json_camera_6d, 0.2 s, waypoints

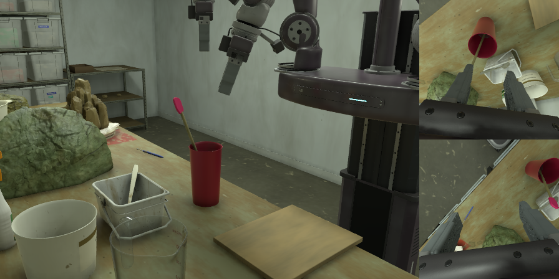R -16 -277 1119, 0 96 28, 3 28 -96, 94. L 38 -127 910, -33 91 27, -5 27 -96, 52. Camera 455, 0 -96 -29
{"right": {"position": [-0.016, -0.277, 1.119], "rotation": [1.000, -0.005, 0.025, 0.025, 0.278, -0.960], "gripper": 0.094}, "left": {"position": [0.038, -0.127, 0.910], "rotation": [0.944, 0.327, 0.045, -0.046, 0.266, -0.963], "gripper": 0.052}}

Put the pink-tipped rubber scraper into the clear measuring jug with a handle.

{"right": {"position": [-0.017, -0.277, 1.120], "rotation": [1.000, -0.005, 0.023, 0.023, 0.284, -0.958], "gripper": 0.094}, "left": {"position": [0.004, -0.118, 0.938], "rotation": [0.897, 0.435, -0.075, -0.189, 0.226, -0.955], "gripper": 0.052}}
